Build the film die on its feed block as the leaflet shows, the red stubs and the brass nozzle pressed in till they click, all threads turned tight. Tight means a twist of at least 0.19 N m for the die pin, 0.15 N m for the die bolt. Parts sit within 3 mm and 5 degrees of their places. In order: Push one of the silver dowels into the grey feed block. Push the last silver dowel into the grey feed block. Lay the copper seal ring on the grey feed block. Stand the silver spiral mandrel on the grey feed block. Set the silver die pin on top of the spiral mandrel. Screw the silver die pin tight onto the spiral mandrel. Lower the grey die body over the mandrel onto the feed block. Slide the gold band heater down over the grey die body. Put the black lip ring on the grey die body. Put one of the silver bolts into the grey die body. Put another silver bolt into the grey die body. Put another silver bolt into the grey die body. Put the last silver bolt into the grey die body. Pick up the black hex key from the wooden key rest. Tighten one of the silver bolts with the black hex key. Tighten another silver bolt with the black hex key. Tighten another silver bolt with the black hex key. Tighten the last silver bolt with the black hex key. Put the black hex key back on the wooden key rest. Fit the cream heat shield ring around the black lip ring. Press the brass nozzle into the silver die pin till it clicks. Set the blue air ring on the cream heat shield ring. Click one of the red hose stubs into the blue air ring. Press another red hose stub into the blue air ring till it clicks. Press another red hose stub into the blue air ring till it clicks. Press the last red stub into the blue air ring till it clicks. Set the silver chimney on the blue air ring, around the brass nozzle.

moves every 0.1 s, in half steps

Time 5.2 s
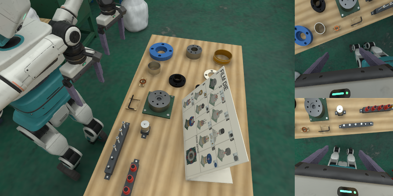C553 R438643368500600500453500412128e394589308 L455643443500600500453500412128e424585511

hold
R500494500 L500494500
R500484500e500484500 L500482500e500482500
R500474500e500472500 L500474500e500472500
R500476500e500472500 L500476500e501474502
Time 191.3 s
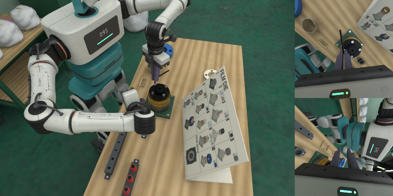C553 R470650369465550579479414546026e418615322 L504665403500600500568501427005e536599472

L499500498500396500500
L500498500500396500500
L500498500500396500500
L500500500499396498500
L500500500500396500500
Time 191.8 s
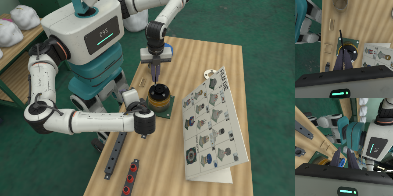C553 R470650369465550579479414546026e418615322 L504665403500600500599500515005e534595472

L500498500500396500500e492476502
L500500500500396500500
L500500500500396500500
L500500500500396500500
L500500500500396500500e488474500
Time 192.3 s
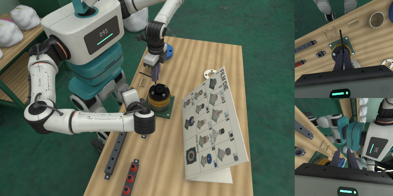C553 R470650369465550579479413546026e418615322 L504665403500600500551500586005e533589473

L499500498500396500500
L500498500500394500500
L500498500500394500500
L500500500500420500500
L500500500501462502500
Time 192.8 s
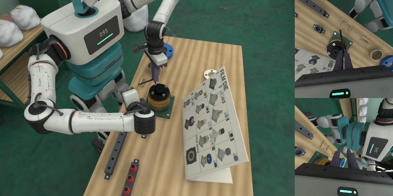C553 R470650369465550579479413546026e418615322 L504665403500600499454501589005e529583473

hold
L500500500500498500500
hold
hold
hold
hold
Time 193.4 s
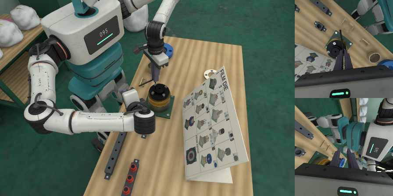C553 R470650369465550579479413546026e418615322 L504665403500600500450500586005e529583473

L503506501500502500500
L504512500
L504516500
L502516499
L498510501
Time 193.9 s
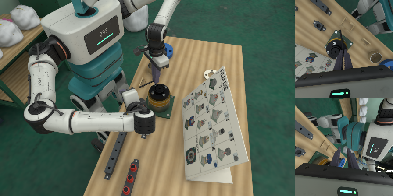C553 R469650369465550579479414546026e418615322 L505668403500600500450500587005e530584472

hold
hold
L500504500
L500498500
L497496499
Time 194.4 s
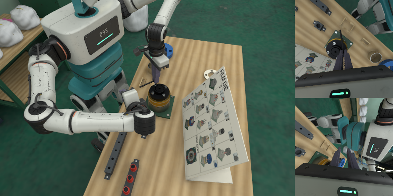C553 R470650369465550579479413546026e418615322 L505667403500600500450500587005e530584472

hold
L497502499
L497506499
L500506500
L501504502
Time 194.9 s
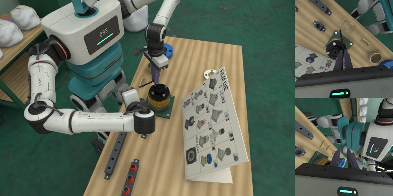C553 R469650369465550579479414546026e418615322 L505668403500600500450500587005e530584472

hold
L497504502
L496504500502500499500
L496504498
R500500500 L500504496
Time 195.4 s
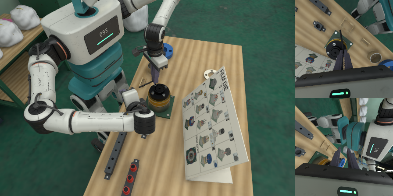C553 R469650369465550579479414546026e418615322 L504668403501600500450500587005e529583471

L505504497
L504504500
L504504502
L501508502
L501512502
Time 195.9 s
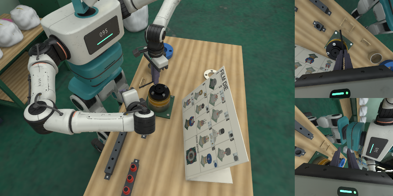C553 R470650369465550579479413546026e418615322 L504669403500600500450500587005e530584472

L500506500
hold
hold
L500502500500548500500
L500502500500594500500e510518501
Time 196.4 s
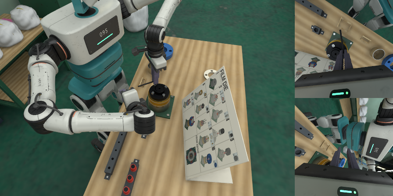C553 R469650369465550579479414546026e418615322 L504669403501600500463500593005e530585471

L500502500500612500500
L500502500500614500500
L500502500500614500500
L500502500501614502500
L500502500501614502500e509520504
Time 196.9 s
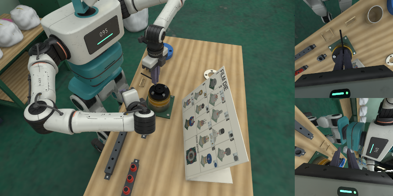C553 R470650369465550579479414546026e418615322 L504669403501600500562499579005e533591471

L500502500498616501500
L500502500498616501500
L502502499500614500500
L502502499500614500500
L502502499501614502500e505518501
